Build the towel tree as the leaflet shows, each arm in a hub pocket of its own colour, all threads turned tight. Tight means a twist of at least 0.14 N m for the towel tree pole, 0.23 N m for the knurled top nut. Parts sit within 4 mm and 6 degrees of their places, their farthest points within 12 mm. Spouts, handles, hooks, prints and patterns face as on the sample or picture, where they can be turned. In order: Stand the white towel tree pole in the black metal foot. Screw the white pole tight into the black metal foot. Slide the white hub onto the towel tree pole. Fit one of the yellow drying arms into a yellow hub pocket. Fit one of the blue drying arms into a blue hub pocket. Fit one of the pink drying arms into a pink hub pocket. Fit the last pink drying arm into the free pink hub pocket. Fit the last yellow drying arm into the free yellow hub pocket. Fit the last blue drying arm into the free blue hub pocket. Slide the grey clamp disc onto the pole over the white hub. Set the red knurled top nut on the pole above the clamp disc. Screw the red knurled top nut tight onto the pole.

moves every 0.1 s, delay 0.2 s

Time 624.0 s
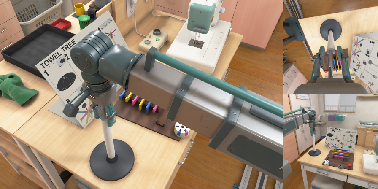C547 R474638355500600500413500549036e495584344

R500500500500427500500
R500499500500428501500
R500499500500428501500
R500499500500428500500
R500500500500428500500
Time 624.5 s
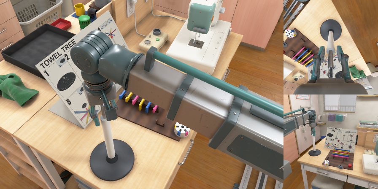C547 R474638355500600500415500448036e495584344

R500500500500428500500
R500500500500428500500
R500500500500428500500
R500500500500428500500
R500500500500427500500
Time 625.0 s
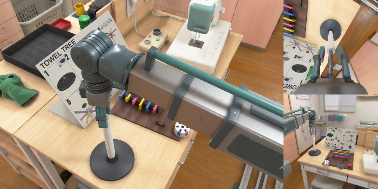C547 R474637355500600500503500400036e495584344

R500500500500427500500
R500500500500428500500
R500500500500428500500
R500500500499428500500
R500500500499428500500
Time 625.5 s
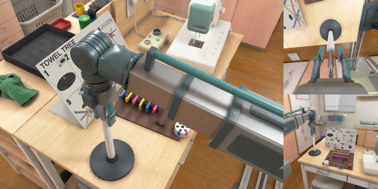C547 R474637355500600500589500454036e495584344

R500500500499428500500
R500500500500430501500
R500500500500439501500
R500500500500452501464
R500500500500471500500
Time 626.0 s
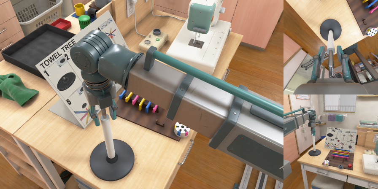C547 R474637355500600500585500553036e495584344

hold
hold
hold
hold
hold
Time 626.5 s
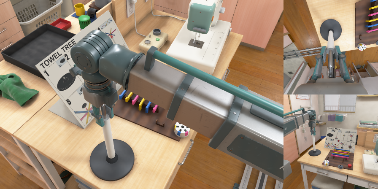C547 R474637355500600500562500578025e495584344

hold
R500500500500512500500
R500500500500525500500
R500500500500544500500
R500500500500558500500
R500500500500568499500
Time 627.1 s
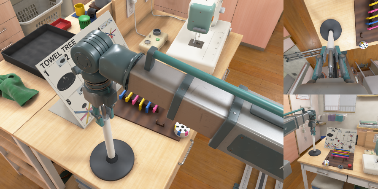C547 R474637355500600500571500571024e495584344

R500500500500571499500
R500500500500572499500
R500500500500572499500
R500500500500572499500
R500500500500572499500
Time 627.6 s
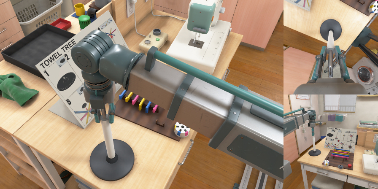C547 R474637355500600500599500486024e496584344

R500500500500572499500
R500500500500573499500
R500500500500573499500
R500500500500573499500
R500500500499572499500
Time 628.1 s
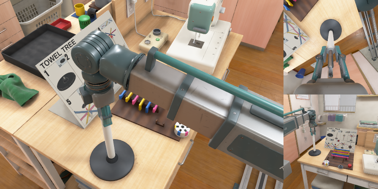C547 R474638355500600500536500407024e496584344

R500500500499572500500
R500500500499572500500
R500500500499572500500
R500500500499572500500
R500500500500572500500
